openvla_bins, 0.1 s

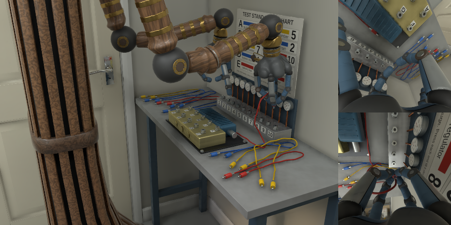R 399 -48 1340, 17 88 44, 93 1 -38, 8, tips 0 -13 178, 14 0 179, 0 14 179, -14 0 179. L 196 -140 1573, -9 86 50, -93 11 -35, 17, tips 0 18 162, 145 0 158, 0 -19 163, -146 0 157. Camera 1485, -3 -93 -38

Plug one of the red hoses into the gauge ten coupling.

131 139 132 127 129 129 0 128 128 128 128 128 128 128 128 128 128 128 128 129 129 133 141 124 131 23 128 128 128 128 128 128 128 128 128 128 128 128
